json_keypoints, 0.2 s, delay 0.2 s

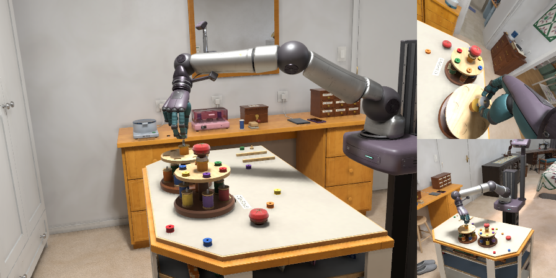R 707 -73 186, 0 0 -100, 45 89 0, 22, tips 15 29 124, 23 66 125, 6 67 125, -10 43 56, -22 42 51. Base. Camera 852 1077 432, -19 -96 -23, -98 20 -5
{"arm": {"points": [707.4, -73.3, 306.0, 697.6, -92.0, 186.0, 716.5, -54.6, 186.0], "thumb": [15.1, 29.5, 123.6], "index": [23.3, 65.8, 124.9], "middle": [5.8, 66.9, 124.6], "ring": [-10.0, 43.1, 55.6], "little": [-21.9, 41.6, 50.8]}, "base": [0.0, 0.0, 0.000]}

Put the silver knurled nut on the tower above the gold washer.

{"arm": {"points": [704.7, -72.8, 304.8, 698.2, -85.0, 184.8, 710.2, -60.7, 184.7], "thumb": [15.4, 38.4, 121.4], "index": [22.8, 62.2, 124.0], "middle": [5.7, 62.6, 123.5], "ring": [-10.2, 43.4, 55.4], "little": [-21.5, 41.6, 50.8]}}
